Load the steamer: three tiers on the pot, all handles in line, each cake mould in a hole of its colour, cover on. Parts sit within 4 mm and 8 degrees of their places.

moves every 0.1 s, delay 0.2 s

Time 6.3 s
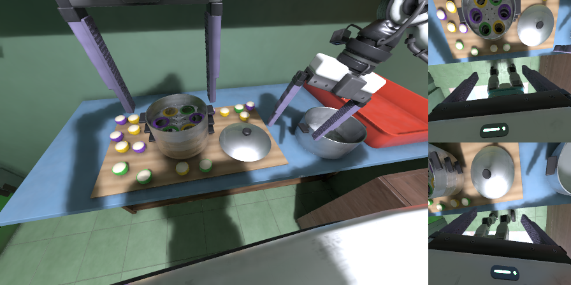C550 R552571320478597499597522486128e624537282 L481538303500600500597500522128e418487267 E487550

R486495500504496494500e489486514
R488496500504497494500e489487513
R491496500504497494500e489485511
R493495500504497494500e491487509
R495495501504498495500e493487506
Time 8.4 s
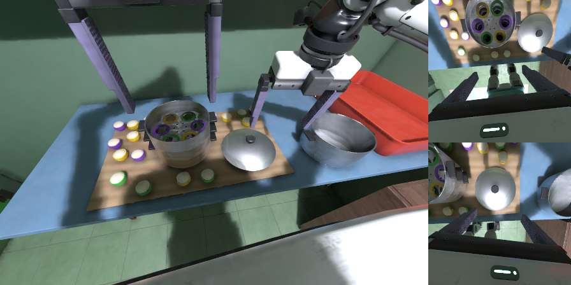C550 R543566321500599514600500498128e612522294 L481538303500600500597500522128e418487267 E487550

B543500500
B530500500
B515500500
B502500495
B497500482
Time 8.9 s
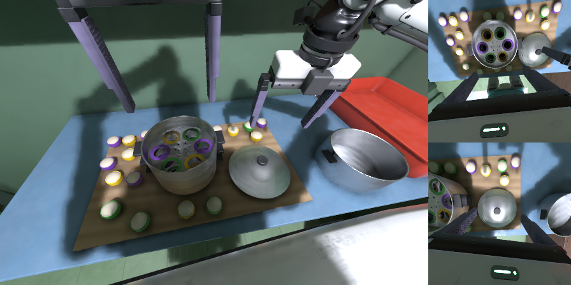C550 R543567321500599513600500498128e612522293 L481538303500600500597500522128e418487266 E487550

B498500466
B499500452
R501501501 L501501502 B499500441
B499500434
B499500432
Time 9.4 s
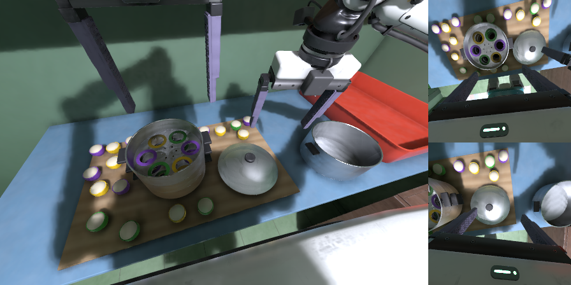C550 R543566321500599514600500498128e612522294 L482538303500600500597500522128e418487267 E487550

R501500500 B499500435
L500500500 B500500441
B500501450
R499500500 B499500463
R498500500 B499500479
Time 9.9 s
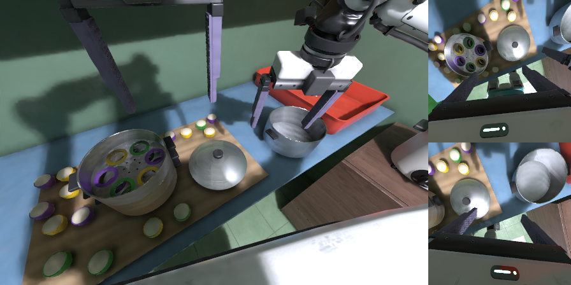C550 R543566321500599514600500498128e612522294 L482538303500600500597500522128e418487267 E487550

L499500500
R498500501 L498500500
hold
hold
hold
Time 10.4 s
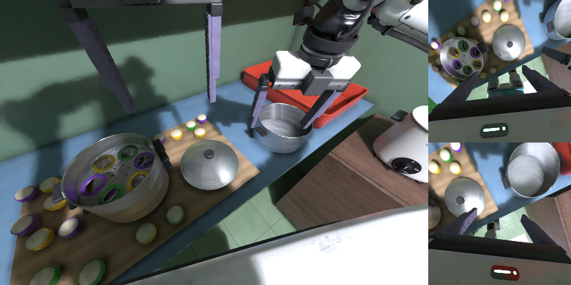C550 R543566321500599514600500498128e612522294 L481538303500600500597500522128e418487267 E487550

R500500500 E504501
E519501
E534500
E538500
hold
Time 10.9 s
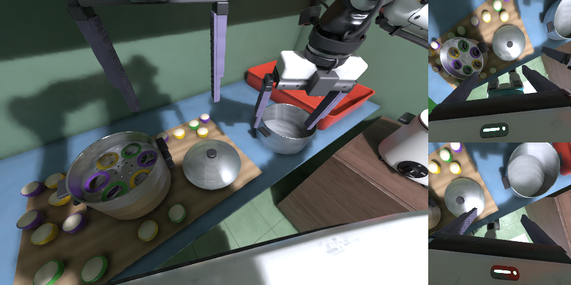C550 R546566319501599514600500494128e615522290 L485538304500600500598500518128e419487271 E489550

hold
hold
hold
hold
hold
hold
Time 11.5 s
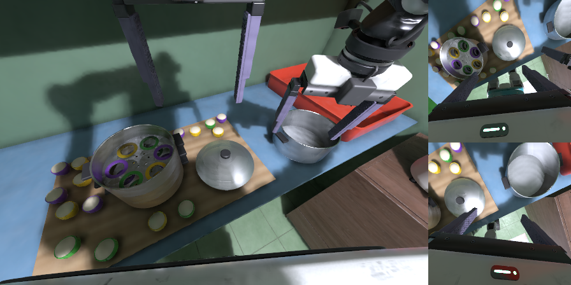C550 R556566313502599514598500482128e621522276 L493538305500600500600500507128e424487280 E496550

R502502504502500500460 L501506508502502500460
R504505510504501499460 L503514517503504500460
R507508515506501499460 L506522526505506500460
R509511520509501499500 L507527534507508500500
R511513524511502498460 L508530537508509500460
R512513526512502497468 L508532539509510499460e505515511
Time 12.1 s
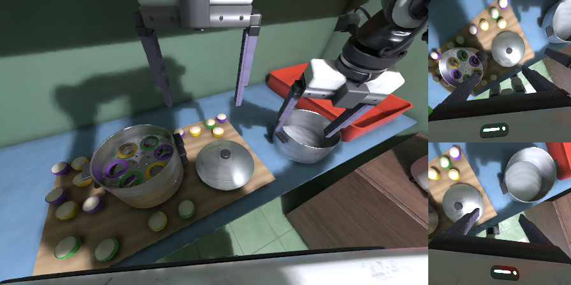C550 R559570319504597523598500481094e622524274 L495547316500600507600500498104e426492284 E496550

R512514527512502497500 L508533540509510499476e504515510
R513514527512502498500 L508532540509510499500e504518511
R513514527512502498500 L509532540509510498500e503520511
R512513526512502497500 L509532540509510497500e502520510
R510512523511502497500 L508532540509510497500
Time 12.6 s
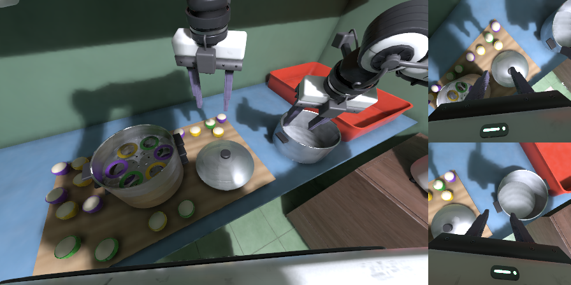C550 R566578334510590543597500477062e625529271 L500565338505597522598500479062e429502290 E496550

R509510520510501498500 L508532540509509497500
R508509517508501498500 L508532540508509497500
R507507514506501499500 L509531540508510497500
R504505510505501499500 L508532540508510496500e505525507
R503504506503501499500 L508532539508510496500
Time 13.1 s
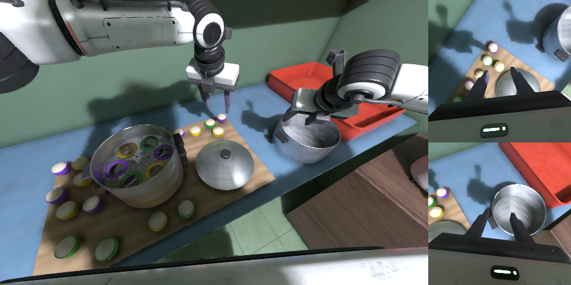C550 R571583345515581557597500475062e626533270 L504583360515593534592500461062e432516295 E496550

R501501503 L508530539508509496500
L508529537508508496500
L507525532507508496500
L505520526506506496500
L504513519504504497500
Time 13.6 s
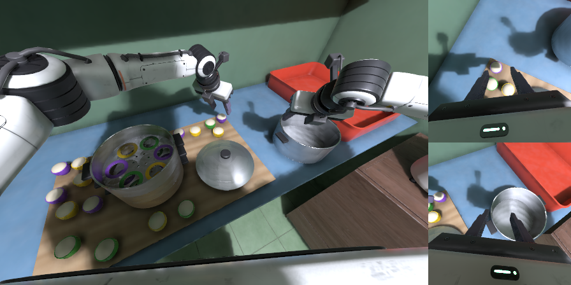C550 R572584347516579559596500474062e626533270 L509599380527587542584500445062e438532298 E496550

L503508512503503498500
L502504506
hold
hold
hold
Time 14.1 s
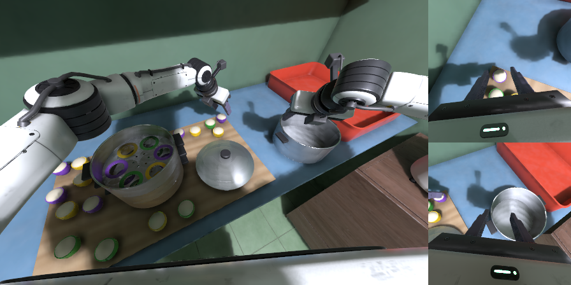C550 R572584347516579559596500474062e626533270 L510604386532584544581500441062e441538298 E496550

hold
L499508501
L498516501
L499521500
L500521500500500500490
L500518500
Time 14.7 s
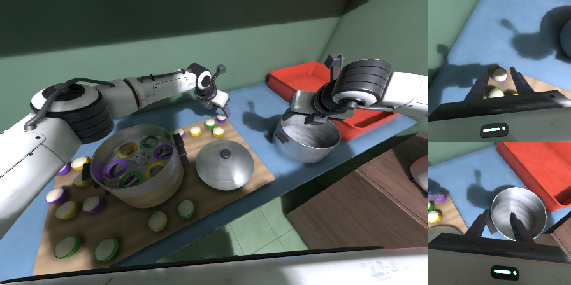C550 R572584347516579559596500474062e626533270 L509609386532584544581500441062e441541298 E496550

L500512501
L500506500
hold
hold
L500500500500500500490
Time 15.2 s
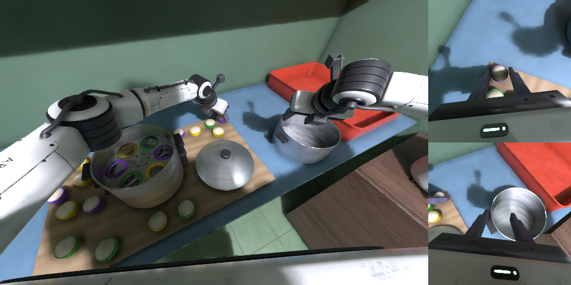C550 R572584347516579559596500474062e626533270 L509615386532584544581500441052e443544298 E496550

hold
hold
hold
L500498500500500500495e501494501
L499490499e496489501
L497479496
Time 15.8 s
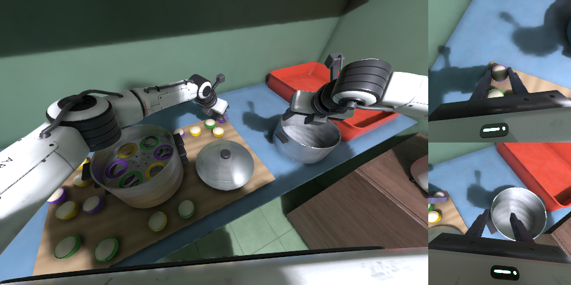C550 R572584347516579559596500474062e626533270 L509615386532584544581500441046e443544298 E496550

L490471486
L482467475
L476469467
L473472462
L472475460e455473485
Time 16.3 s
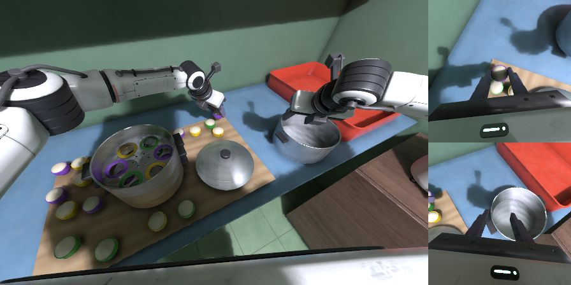C550 R572584347516579559597500474062e626533270 L502600376532583545581501442046e425531297 E496550

L472476460
L472476460
L472475460
L472475461
L472476461
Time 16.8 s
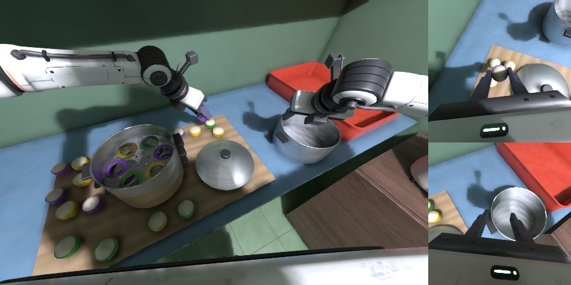C550 R572584347516579559597500474062e626533270 L487586354532583545581500442046e401519286 E496550

L472476460e467487469
L472476460e469488467
L471481460e469495465
L471486460e470500463
L474492463
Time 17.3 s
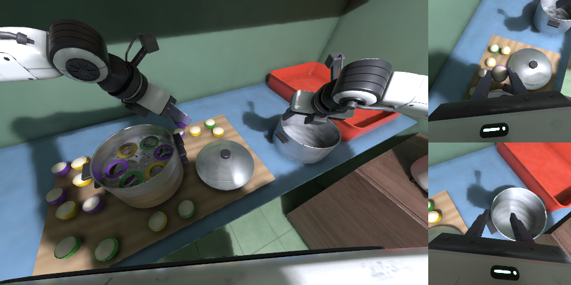C550 R572584347516579559597500474062e626533270 L471573332532583545581500442046e382514268 E496550

R500500500 L479497470
L485500478
L490500486
L495500493
hold
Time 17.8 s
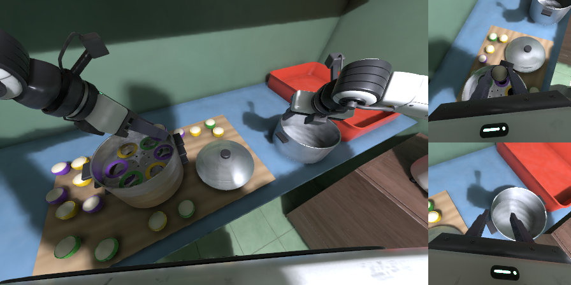C550 R572584347516579559597500474062e626533270 L461571317532584544581500441046e372517253 E496550

hold
hold
L500511500
L500523501
L500532501
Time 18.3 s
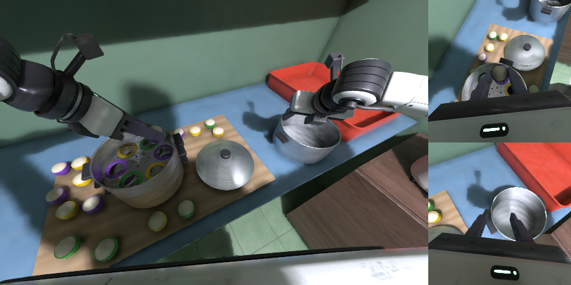C550 R572584347516579559596500474062e626533270 L460573317532584544581500441046e372518253 E496550

L500535500
L500529500e500508503
L499519500500500500511
L500509500
hold
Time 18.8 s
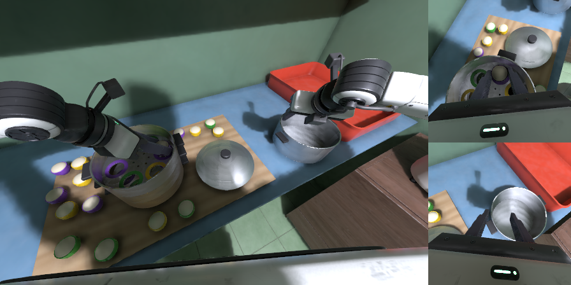C550 R572584347516579559597500474062e626533270 L460588317532584544581500441046e371523255 E496550

L500500500
R499500500 L500498500
R495501502500498500500 L500489500
R489503504499497500500 L498479499500499500500
R482505506499496500500 L492471495498496502500
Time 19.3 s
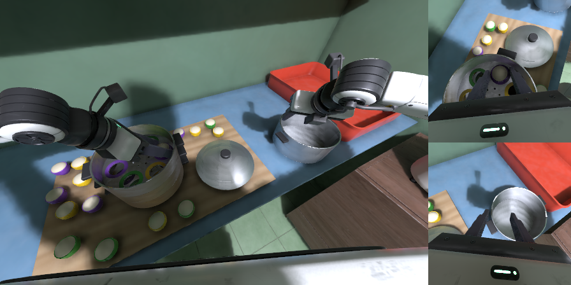C550 R571584347515579559597500475062e626533271 L460587317532584544581500441057e371522255 E496550

R477506509498494501500 L484468490496493503500
R472507511497493501500 L477478486494489503500
R468508512497492500500e483499521 L472490482492486504500
R466509512497491500500e483499520 L469498481490485505500
R467508512497491501500e481500519 L469501480490485504500
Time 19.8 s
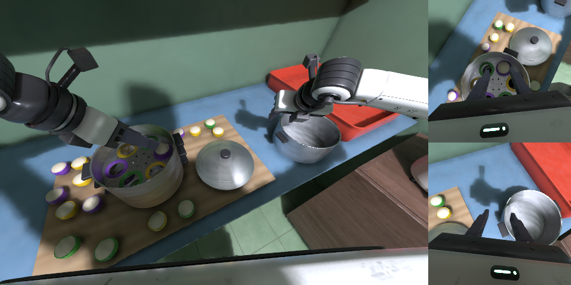C550 R557588352508582557599500486062e619534280 L451575311521589541589500455057e370518249 E496550

R467509512497491501500e481500518 L469502479490484503500
R467508512498491500500e480502518 L470502479490484503500
R467508512498492500500 L472501478490485503500
R467508513497492501500 L473501477490485502500
R467508512497491500500 L474502476490485501500
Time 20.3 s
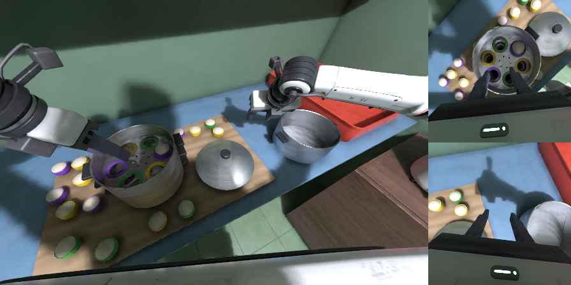C550 R539593359499585553600500503062e607535291 L434575299505596528599499483057e367519241 E496550

R467508512498491500500 L475502475490485501500
R467509512498492500500 L476502474490485501500
R467508512497492500500 L477503473489485500500
R467508512497491500500 L478507472489485499500
R468508512498491500500 L480514471490485498500
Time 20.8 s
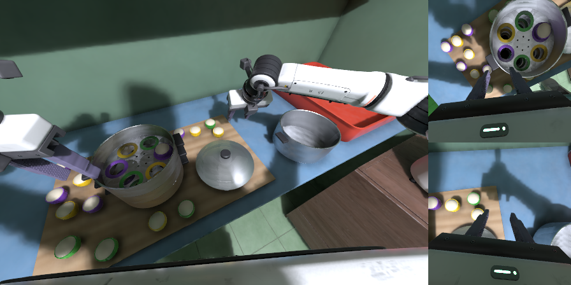C550 R520597366491588547598500519062e593537300 L420576285499600510599500512057e364525232 E496550

R469508511498492499500 L482525470490485498500
R470507511498492499500 L483534468490485498505
R472507510498493500500 L483537468491485497500
R476506509498494500500 L485536469492486497500e504526462
R481504507499495500500 L487531473493488497500e506523467
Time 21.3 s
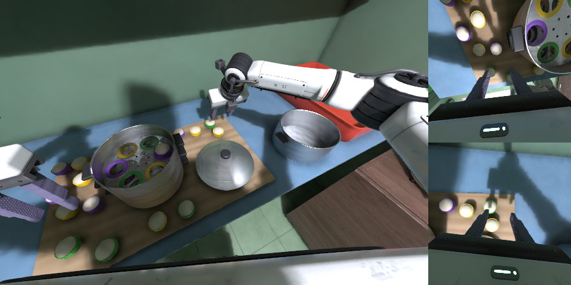C550 R503602372485590540594500534062e576539305 L410591268504600492591499541061e362537215 E496550

R485504506499496500500 L489525478494490497500e507517473
R489503504500497500500 L492518484496493498500e506510480
R492502503500498500500 L495512490498496499500e504505486
L498505495499498500500e502502494
Le500500499
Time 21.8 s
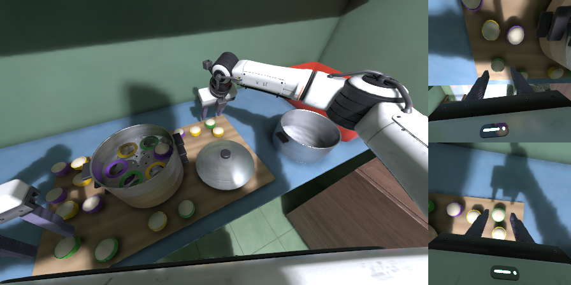C550 R495604375483591537591500541062e568540306 L405603257512598483583499556062e366545200 E496550

R500500500 L500500500
hold
hold
hold
R500508500
R500516500
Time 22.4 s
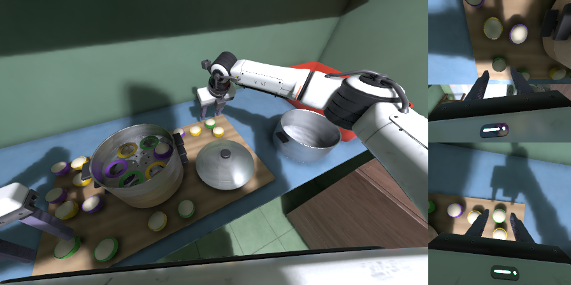C550 R495603376483591537591501541062e567540306 L405604257511598483583500556062e366545200 E496550

R500521501
R500521501500500499490
R501518500
R500512500
R500506500
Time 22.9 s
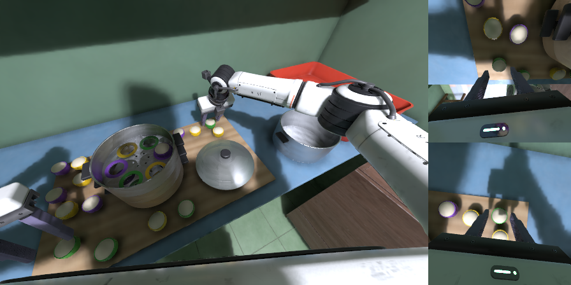C550 R495613376484592537591500541062e566544306 L405604257511598483583500556062e366545200 E496550

hold
hold
R500500500500500500490
hold
hold
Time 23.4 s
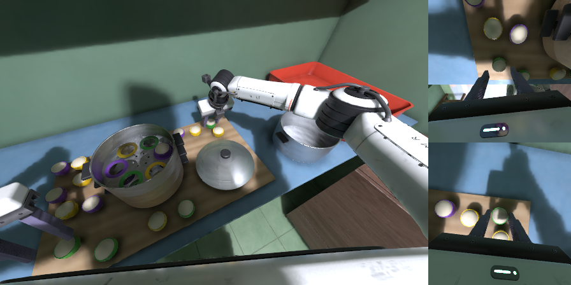C550 R495615376484592537591500541046e566545306 L405604257511598483583500556062e366545200 E496550

hold
R500495499500500500495
R498487497
R492477493
R484470485
R478467478500500500500
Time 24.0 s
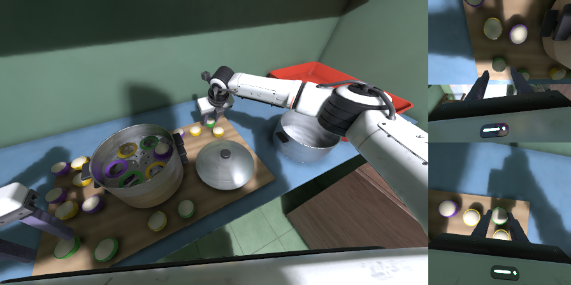C550 R494610374483591537591500541046e566542306 L405604257511598483583500556062e366545200 E496550

R475469475
R473470473
R472471472
R472470472
R472470472
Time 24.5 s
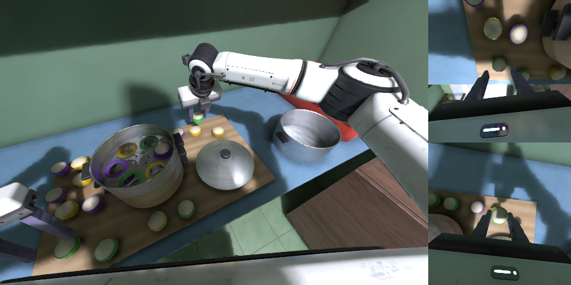C550 R480592360483591537591500541046e560533307 L405604257511598483583500556062e366545200 E496550

R472471472
R473471472
R472472472
R470474471
R469479470
